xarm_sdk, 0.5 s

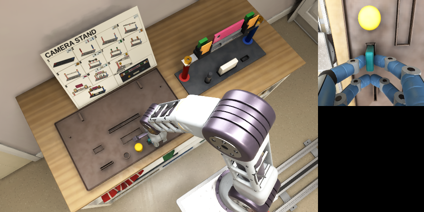R 632 150 51, 0 0 -100, 100 -2 0, 8, tips 18 -13 146, 18 11 146, -18 4 147, -18 -7 146. Camera 418 272 1097, 29 -19 -94, -54 -84 0
arm.set_servo_cartesian([632.0, 149.9, 50.6, 179.8, -0.1, 88.7])
arm.set_gripper_position(52)
arm.move_thumb(18.3, -13.0, 146.2)
arm.move_index(18.4, 10.7, 146.0)
arm.move_middle(-18.4, 4.3, 146.5)
arm.move_ring(-18.4, -7.2, 146.2)

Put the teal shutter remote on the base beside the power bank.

arm.set_servo_cartesian([633.9, 128.0, 79.2, 179.8, -0.1, 88.7])
arm.set_gripper_position(3)
arm.move_thumb(18.3, -3.3, 142.4)
arm.move_index(18.4, -2.9, 140.2)
arm.move_middle(-18.4, -10.5, 139.0)
arm.move_ring(-18.4, 7.2, 139.1)
